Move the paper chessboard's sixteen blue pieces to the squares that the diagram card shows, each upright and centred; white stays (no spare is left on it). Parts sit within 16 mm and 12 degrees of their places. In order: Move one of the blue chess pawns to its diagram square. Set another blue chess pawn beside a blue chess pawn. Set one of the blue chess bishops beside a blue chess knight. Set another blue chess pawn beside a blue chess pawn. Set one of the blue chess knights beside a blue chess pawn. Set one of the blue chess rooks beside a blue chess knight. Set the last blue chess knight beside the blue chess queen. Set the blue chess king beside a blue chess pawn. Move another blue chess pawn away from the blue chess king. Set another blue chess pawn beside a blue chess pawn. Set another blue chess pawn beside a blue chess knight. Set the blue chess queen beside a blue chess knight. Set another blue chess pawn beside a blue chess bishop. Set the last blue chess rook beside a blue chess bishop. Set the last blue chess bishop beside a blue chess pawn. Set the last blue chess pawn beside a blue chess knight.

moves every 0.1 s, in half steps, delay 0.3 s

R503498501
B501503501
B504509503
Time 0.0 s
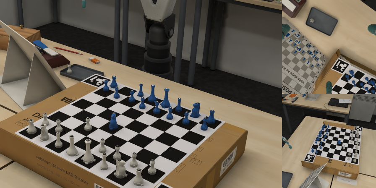C527 R452613669500600500581500441175t500404700i583548700m417548700e404557746

R506498498 B508519506
B512529509
B515538512
B518545514
B521551516
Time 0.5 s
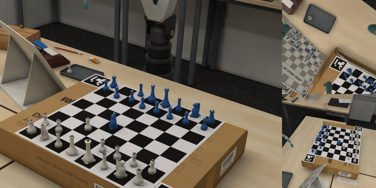C527 R457613662501600500582499443175t500404700i583548700m417548700e409557736

B523555518
B524559519
B525561520
B526562520
B525562520
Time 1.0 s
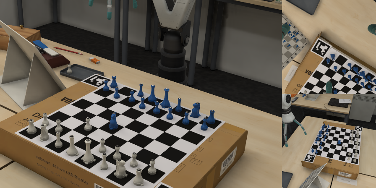C527 R482613631500600500585500448175t500404700i583548700m417548700e429556702

B524560520
B523556519
B521551517
B518545514
B515537512
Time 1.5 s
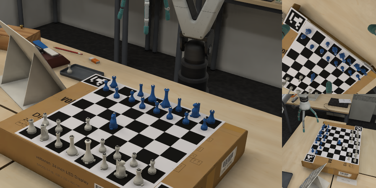C527 R512613598500600500589500455175t500404700i583548700m417548700e452557666

B512529510
B509520507
B505511503
hold
hold
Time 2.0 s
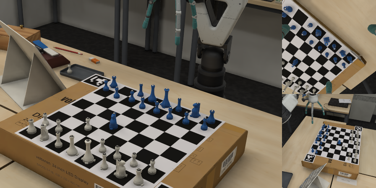C527 R530613580500600500591500458175t500404700i583548700m417548700e467557646

hold
hold
hold
hold
hold
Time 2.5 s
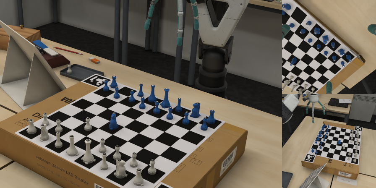C527 R529613580500600500591500459175t500404700i583548700m417548700e467557646

hold
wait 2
R501502497500502500500t500505500i495497500m505497500
R498506492500506500500t500511500i491495500m509495500
R495514485500508500500t500512500i490494500m510494500
R491520480500510500500t500511500i491495500m509495500
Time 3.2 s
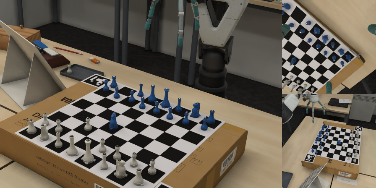C527 R530613580500600500591500459175t500404700i583548700m417548700e468557645

R489526474500510500500t500511500i490495500m510495500
R486530469500510500500t500511500i491495500m509495500
R485532467500510500500t500511500i491494500m509494500
R485534467498512501500t500511500i491494500m509494500
R484534470499512503500t500511500i490494500m510494500
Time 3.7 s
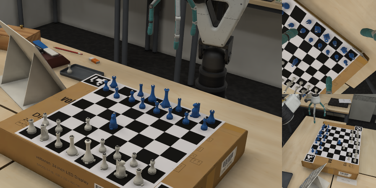C527 R527617575500600500588500453139t500424700i566538700m434538700e468560643

R484536471499512503500t500511500i490495500m510495500
R486536471500510500500t500511500i490495500m510495500e499518490
R488538470500510500500t500511500i490494500m510494500
R486538471500510500500t500512500i490494500m510494500
R487538473498510501500t500512500i490494500m510494500
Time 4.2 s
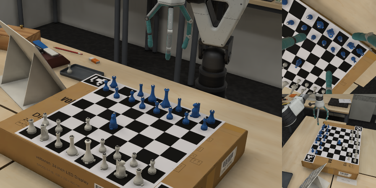C527 R523625568500600500584500445103t500443700i551529700m449529700e468564640

R487540475498512501500t500512500i490494500m510494500
R489542478498512501500t500512500i489494500m511494500
R491544480500512500500t500512500i489494500m511494500
R494546481500510500500t500513500i489494500m511494500
R495548485500510500500t500506500i489494500m511494500e499524490
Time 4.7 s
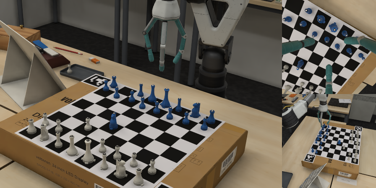C527 R520634562500600500579500439065t500463700i534520700m466520700e468568637

R496546489498510501500t500506500i495497500m505497500e496520495
R498542494498510501500t500502499i499499499m501499499e495518497
R499536498498510501500t500509498i492495497m508495497
R501526497500510500500t500501500i498499500m502499500
R502518499500508500500t500504499i494497499m506497499
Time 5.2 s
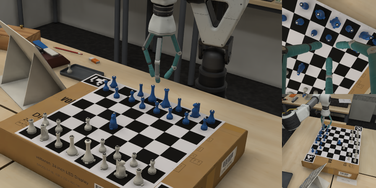C527 R518645558500600500574500433032t500478700i520512700m480512700e467573635

R503510501t500497501i502501501m498501501
Ri502501501m498501501
hold
hold
hold
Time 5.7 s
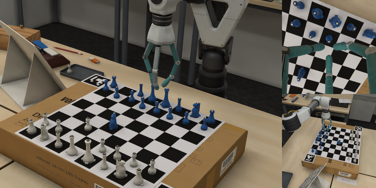C527 R518650558500600500570500428024t500481699i515509699m485509699e467575635

hold
R504496501
R507496502
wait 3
R501512502
R501532502501500502500
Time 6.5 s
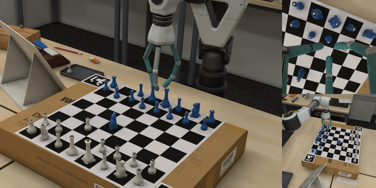C527 R518650558500600500570500428027t500480700i517510700m483510700e467575635

R501558502
R502576499e494538494
R503576501e496536493
R501566502t500503500i497498500m503498500
R503546501t500508500i493496500m507496500
R503528501t500502499i498499499m502499499
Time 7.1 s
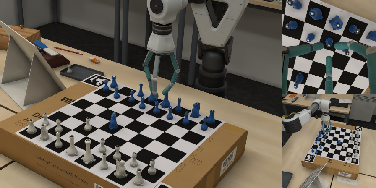C527 R518661558500600501570501428027t500480700i517510700m483510700e466580633

R503512501t500505499i494497498m506497498
R503502501t500504500i496498500m504498500
Rt500503501i498498501m502498501
Rt500503501i498499501m502499501
Rt500503499i496498499m504498499
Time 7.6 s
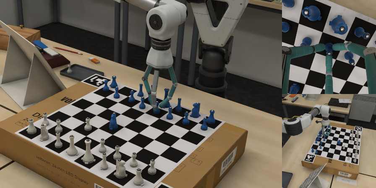C527 R518669558500600500570501428013t500487699i511507698m489507698e466584633

R503496501t500502500i498499500m502499500
R503490501
R503482501t500504499i495497498m505497498
R503474501
R503472501t500505498m505497498
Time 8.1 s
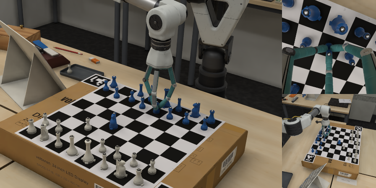C527 R518669558500600500570500428007t500490700i508505700m492505700e466583633

R503480501i495497498
Rt500504499
hold
hold
R501496489
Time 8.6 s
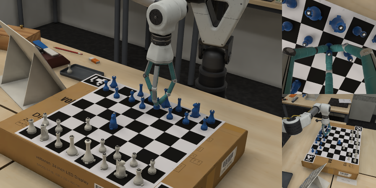C527 R518665558500600500570500428005t500492699i508505699m492505699e466582633

R498496473
R495498451
R493498435498500501500e531510467
R491498415e546508455
R489496403
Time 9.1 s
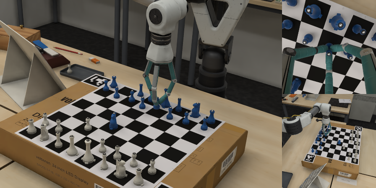C527 R517664555500600500570500428005t500491699i508505699m492505699e468582631

R488496401
R488500407
R491512427498500501500
R494522449
R498524473
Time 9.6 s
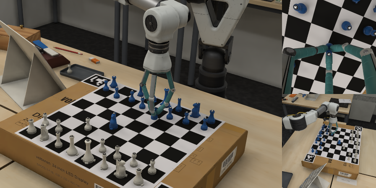C527 R514664536500600500570500428005t500492699i508505699m492505699e481585620

R501520489498500501500t500503499i496498499m504498499
Rt500501500i499499500m501499500
Rt500499500i501500500m499500500
Rt500499500i501500500m499501500
Rt500498500i502501500m498501500
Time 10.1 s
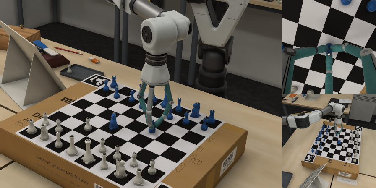C527 R513669527500600500570500428005t500491699i508505699m492505699e486589615

Rt500497500m498501500
Rt500494500i505503500m495503500
Rt500491500i507504500m493504500
Ri506504500
Rm496502500
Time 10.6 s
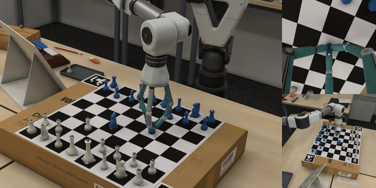C527 R513669527500600500570500428011t500488700i510506700m490506700e486589616

hold
Ri501500500
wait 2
R503486503
R505472503500502500500e508482498
R513452508500504500500
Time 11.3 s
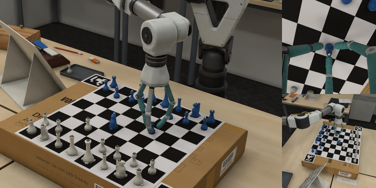C527 R513669527500600500570500428028t500480700i518510700m482510700e486589616

R528442516500504500500
R554446531500504500500
R575460543500504500500
R591478552502504499500
R594490556502504499500e504482501
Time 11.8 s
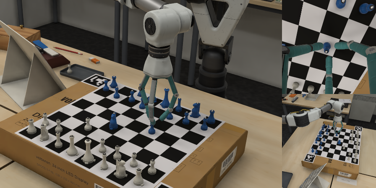C527 R517660529500600499568499427028t500480700i518510700m482510700e486583617

R586498550502504499500
R575502543500504500500
R557500532500504500500
R541500522500504500500
R523498513
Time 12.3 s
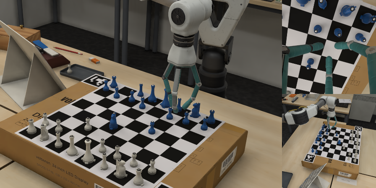C527 R535658540500600500566500425028t500480700i518510700m482510700e486579618

hold
hold
hold
R503514501
R501532502502500499500
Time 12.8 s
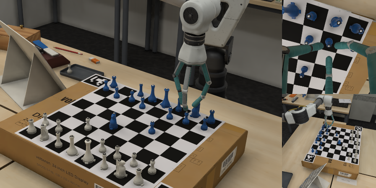C527 R540658542500600500565500424028t500480700i518510700m482510700e487579617

R501548502
R501552502t500503500i497499500m503498500
R503542503t500509500i492496500m507496500
R503528501t500502499i497499499m502499499
Rt500505498i494496498m506496498e500504500
R503504501t500505500i497498500m504498500
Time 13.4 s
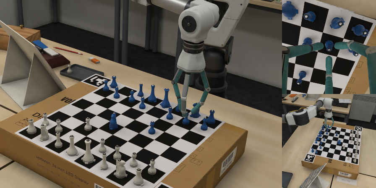C527 R540667543500600501565500424024t500482700i516509700m484509700e486584616

Rt500503501m502499501
Rt500502501i498499501m502499501
Rt500503499i496497499m504497499
Rt500502500i499499500m501499500
R503490501m501500500
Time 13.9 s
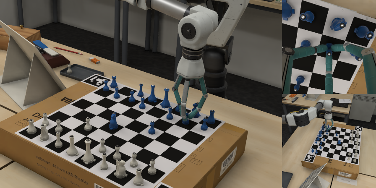C527 R540669543500600501565500424010t500489699i509506699m490506699e486584616

R503482501t500504499i495497498m505498498
R503474501
R503472501i494497498m505497498
hold
R503488501
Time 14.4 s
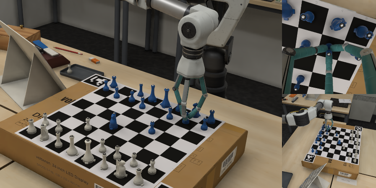C527 R540668543500600501565500424005t500491699i508504699m492505699e486583616

hold
hold
hold
R494498487
R482498472498500501500
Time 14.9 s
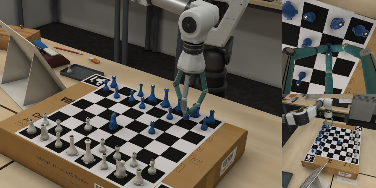C527 R540665543500600501565500424005t500491699i507504699m492505699e486582617

R468498447
R456498430e533514479
R447496414
R443498409
R451510421
R462522441
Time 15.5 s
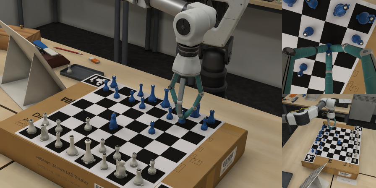C527 R534665533500600500565500424005t500491699i507504699m492505699e491584613

R479526469
R491520486t500503499i497498499m504498499
Rt500501500i499499500m501499500
Rt500499500i501500500m499500500
Rt500498500i501501500m499501500
